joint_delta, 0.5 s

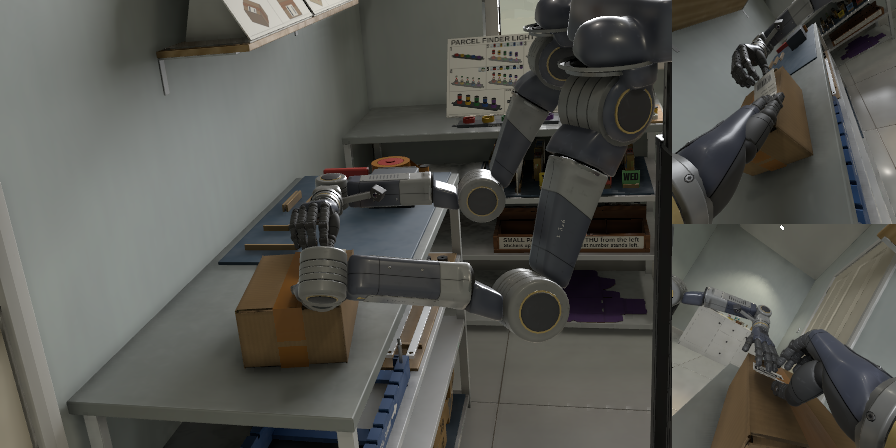R joints -2 36 4 56 87 -88 -83, 533 27 141, -2 79 -62, 12 61 78, 24, tips 15 25 124, 21 64 125, 4 64 125, -12 64 121, -27 66 109. L joints 31 33 -19 72 64 -99 -81, 507 190 67, 7 -26 -96, -19 94 -27, 31, tips 55 -104 74, 27 -144 96, 4 -155 100, -18 -144 98, -40 -123 85. Torso joints 547. Base. Camera 317 1367 668, 13 -93 -33, -99 -10 -11

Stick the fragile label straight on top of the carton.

R502502500499499499501498t501503501i500500501m500500500r500500500l500500500 L495504486497470501512485t500500500i499503503m500517515r501506507 B500500500
